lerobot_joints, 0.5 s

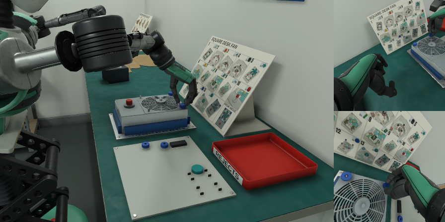R joints 122 32 -108 99 67 -76 89, 600 -85 97, 0 1 -100, 96 -29 -1, 12, tips 15 33 124, 21 60 126, 4 60 126, -12 60 122, -28 62 110. L joints 110 89 -81 129 91 -63 42, 465 244 170, -3 -30 -95, -100 10 0, 31, tips 16 -15 107, 16 -78 107, 6 -43 74, -10 -40 66, -22 -39 59. Torso joints 163. Base. Camera 288 -856 433, 29 86 -42, 95 -31 2
{"right_j1.pos": 121.9, "right_j2.pos": 31.6, "right_j3.pos": -107.7, "right_j4.pos": 99.3, "right_j5.pos": 67.2, "right_j6.pos": -76.1, "right_j7.pos": 88.7, "right_grip.pos": 13, "right_thumb_x.pos": 15.4, "right_thumb_y.pos": 32.7, "right_thumb_z.pos": 124.3, "right_index_x.pos": 20.9, "right_index_y.pos": 60.1, "right_index_z.pos": 125.5, "right_middle_x.pos": 4.0, "right_middle_y.pos": 60.1, "right_middle_z.pos": 125.7, "right_ring_x.pos": -12.4, "right_ring_y.pos": 60.3, "right_ring_z.pos": 121.9, "right_little_x.pos": -27.6, "right_little_y.pos": 61.9, "right_little_z.pos": 109.5, "left_j1.pos": 110.4, "left_j2.pos": 89.4, "left_j3.pos": -80.9, "left_j4.pos": 128.8, "left_j5.pos": 90.9, "left_j6.pos": -63.2, "left_j7.pos": 42.3, "left_grip.pos": 32, "left_thumb_x.pos": 16.1, "left_thumb_y.pos": -15.2, "left_thumb_z.pos": 107.1, "left_index_x.pos": 15.9, "left_index_y.pos": -78.3, "left_index_z.pos": 107.4, "left_middle_x.pos": 6.2, "left_middle_y.pos": -43.1, "left_middle_z.pos": 73.8, "left_ring_x.pos": -9.9, "left_ring_y.pos": -40.0, "left_ring_z.pos": 66.0, "left_little_x.pos": -21.7, "left_little_y.pos": -38.9, "left_little_z.pos": 59.5, "t1.pos": 163.0, "forward.pos": 0.0, "left.pos": 0.0, "turn_left.pos": 0.0}

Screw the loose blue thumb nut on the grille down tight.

{"right_j1.pos": 120.7, "right_j2.pos": 26.1, "right_j3.pos": -109.6, "right_j4.pos": 95.0, "right_j5.pos": 68.2, "right_j6.pos": -82.3, "right_j7.pos": 100.9, "right_grip.pos": 0, "right_thumb_x.pos": 18.3, "right_thumb_y.pos": 63.3, "right_thumb_z.pos": 110.7, "right_index_x.pos": 19.8, "right_index_y.pos": 42.5, "right_index_z.pos": 118.5, "right_middle_x.pos": 4.4, "right_middle_y.pos": 50.1, "right_middle_z.pos": 121.3, "right_ring_x.pos": -12.4, "right_ring_y.pos": 60.0, "right_ring_z.pos": 121.8, "right_little_x.pos": -27.6, "right_little_y.pos": 61.6, "right_little_z.pos": 109.5, "left_j1.pos": 110.2, "left_j2.pos": 89.2, "left_j3.pos": -81.1, "left_j4.pos": 128.5, "left_j5.pos": 90.8, "left_j6.pos": -63.0, "left_j7.pos": 42.2, "left_grip.pos": 32, "left_thumb_x.pos": 15.4, "left_thumb_y.pos": -15.1, "left_thumb_z.pos": 107.4, "left_index_x.pos": 15.8, "left_index_y.pos": -78.2, "left_index_z.pos": 107.4, "left_middle_x.pos": 6.2, "left_middle_y.pos": -43.3, "left_middle_z.pos": 73.6, "left_ring_x.pos": -9.9, "left_ring_y.pos": -40.0, "left_ring_z.pos": 66.1, "left_little_x.pos": -21.5, "left_little_y.pos": -38.9, "left_little_z.pos": 59.5, "t1.pos": 163.6, "forward.pos": -0.1, "left.pos": 0.1, "turn_left.pos": 0.0}
